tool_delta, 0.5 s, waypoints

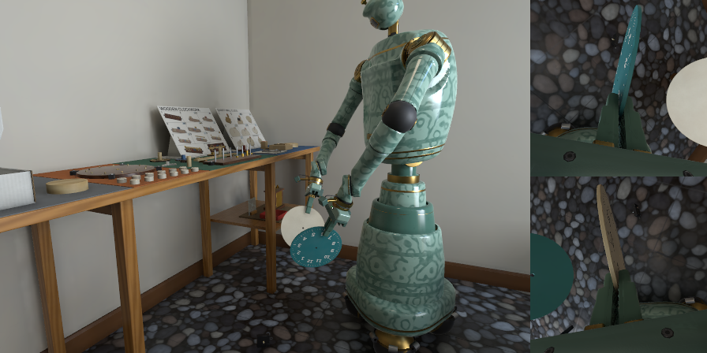R 186 404 1450, -29 88 -37, -9 36 93, 3. L 217 409 1172, -37 89 28, -11 -34 93, 3. Base. Camera 983, 0 17 99, 100 2 0

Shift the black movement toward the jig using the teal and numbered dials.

R460547612501500500497 L458457614500500500497 B500500500
